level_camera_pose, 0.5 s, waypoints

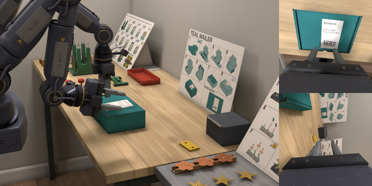R -64 464 1265, 88 26 39, 24 -97 10, 38. L -132 514 1507, 0 100 0, 40 0 -92, 54. Base. Camera 640, 0 33 95, 100 0 0
R484616566588526539524403510038 L467629627500600500540500408054 B500500500

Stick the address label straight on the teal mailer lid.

R491612555588526539524403510060 L450620651500600500540500408060
